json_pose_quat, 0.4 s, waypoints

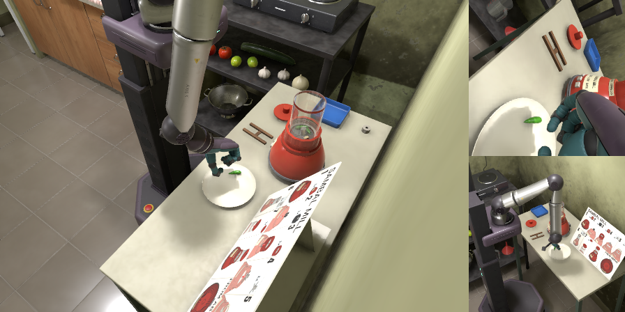R 367 -131 57, 39 -8 -92, -3 99 -10, 10, tips 17 29 106, 18 65 107, 6 43 74, -10 40 66, -21 39 59. Base. Camera 738 -569 803, -40 51 -77, 79 62 0
{"arm": {"position": [0.367, -0.131, 0.057], "rotation": [0.198, -0.027, 0.979, -0.047], "gripper": 0.010, "thumb": [0.017, 0.029, 0.106], "index": [0.018, 0.065, 0.107], "middle": [0.006, 0.043, 0.074], "ring": [-0.010, 0.040, 0.066], "little": [-0.021, 0.039, 0.059]}, "base": [0.000, 0.000, 0.000]}

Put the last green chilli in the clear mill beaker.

{"arm": {"position": [0.370, -0.107, 0.052], "rotation": [0.194, -0.219, 0.954, 0.067], "gripper": 0.009, "thumb": [0.018, 0.030, 0.106], "index": [0.018, 0.064, 0.108], "middle": [0.006, 0.044, 0.074], "little": [-0.021, 0.039, 0.060]}}
